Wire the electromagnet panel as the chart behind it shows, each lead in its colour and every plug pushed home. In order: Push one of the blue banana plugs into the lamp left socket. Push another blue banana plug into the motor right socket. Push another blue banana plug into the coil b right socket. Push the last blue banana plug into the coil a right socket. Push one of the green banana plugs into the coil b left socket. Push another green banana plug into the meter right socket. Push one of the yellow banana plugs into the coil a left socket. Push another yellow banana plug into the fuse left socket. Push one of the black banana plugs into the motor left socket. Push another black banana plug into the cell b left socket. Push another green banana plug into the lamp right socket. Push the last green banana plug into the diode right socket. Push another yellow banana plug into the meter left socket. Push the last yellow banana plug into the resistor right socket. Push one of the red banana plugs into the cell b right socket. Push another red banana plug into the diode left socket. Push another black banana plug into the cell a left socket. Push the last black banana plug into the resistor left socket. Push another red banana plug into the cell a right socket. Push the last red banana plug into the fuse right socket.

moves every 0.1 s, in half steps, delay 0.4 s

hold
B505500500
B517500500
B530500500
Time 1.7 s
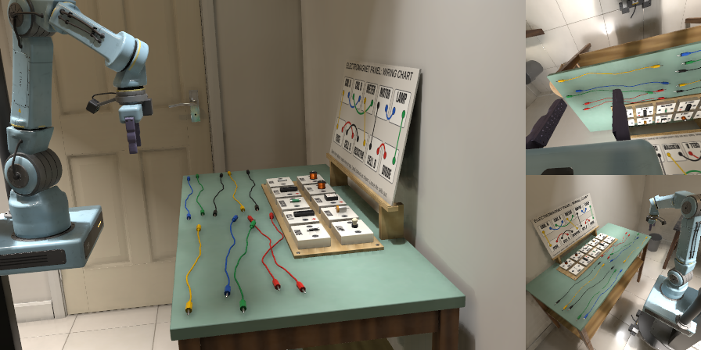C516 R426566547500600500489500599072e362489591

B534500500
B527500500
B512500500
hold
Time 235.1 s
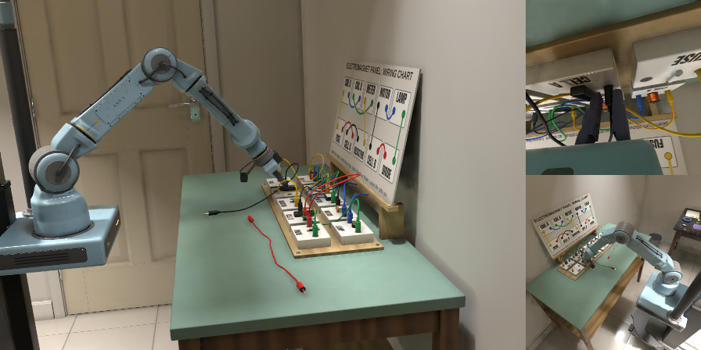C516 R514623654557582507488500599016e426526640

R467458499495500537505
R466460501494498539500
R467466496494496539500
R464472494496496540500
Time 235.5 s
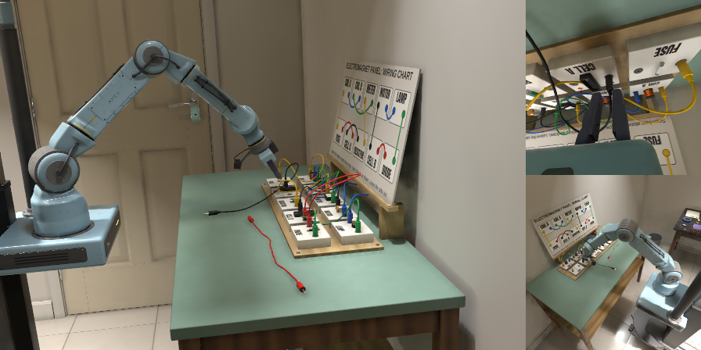C516 R509615654548588506488500599016e421521640

R462478493496498540500
R462484487494498539500
R460492486494496539500
R457498480496496540500
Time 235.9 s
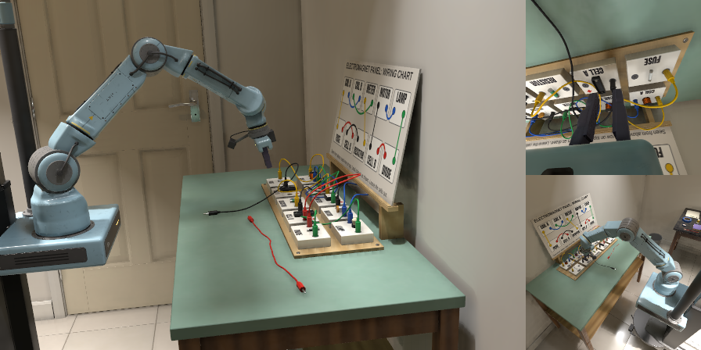C516 R501606653518598502487500599021e419520640

R453504475496496540500
R449512471494496539500
R447520470494498539500
R444526465494498539500
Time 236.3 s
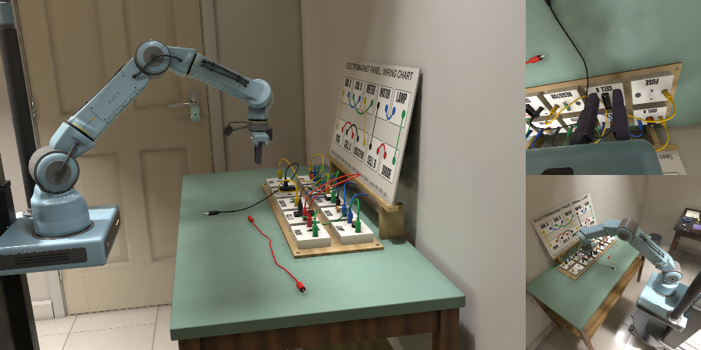C516 R492603651490599498485500599021e422522638

R442532461493496541500
R440538459493496541500
R440542459494496539500
R440546457493498538500
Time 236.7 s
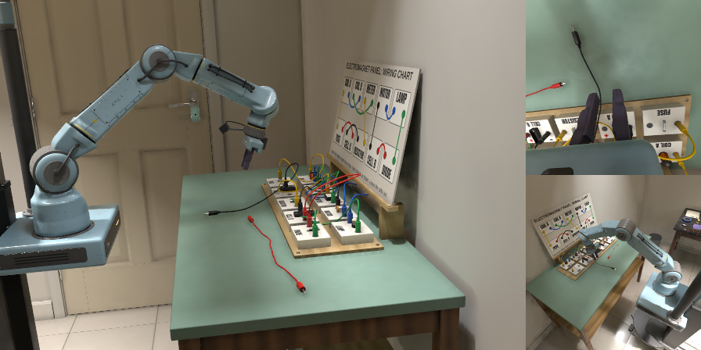C516 R481606644462592494484500599021e427525636

R445548460493498538500
R455544469494498533500
R466538475495496529500
R474532481496498520500
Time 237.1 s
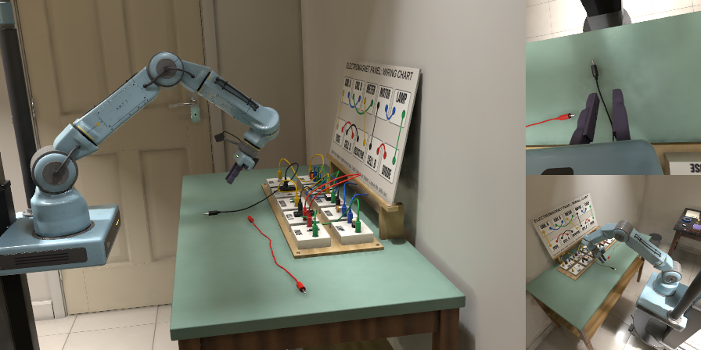C516 R468614635438577489482500598021e432530633

R483530486498500512500
R489522491
R497514497499498502500
R500508500
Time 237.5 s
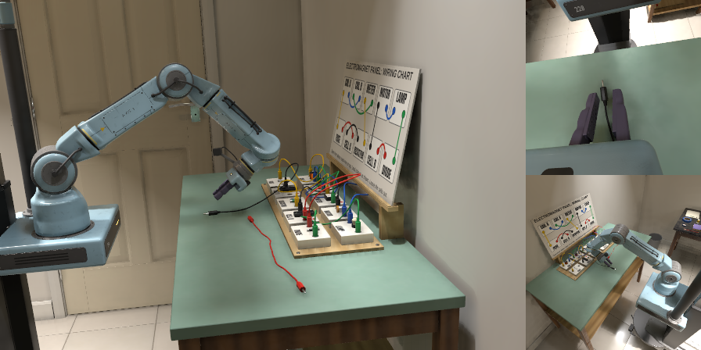C516 R460623629422560484480500598021e438538632

hold
R500500500
hold
hold
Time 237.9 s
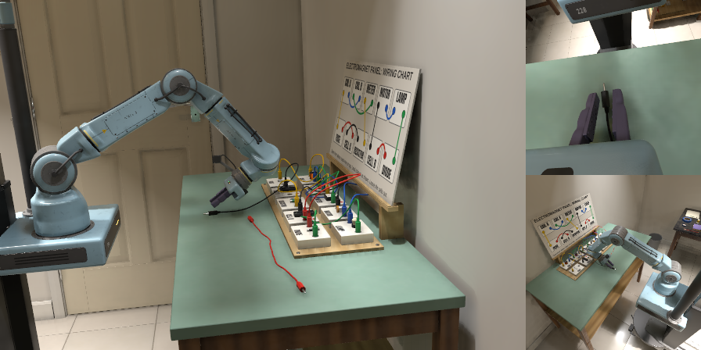C516 R458627627420557483479500598021e440541632

R500506490500498500496
R501514483500496500500
R501518486
R501516496
R501514498
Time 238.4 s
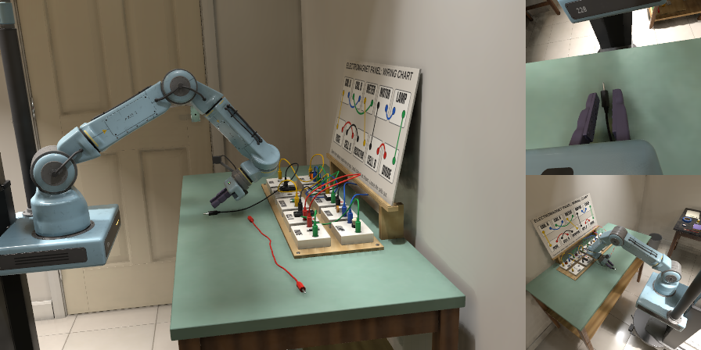C516 R458628627420557483479500598021e440542632

R501514498
R501512498
R501508498
R501504498
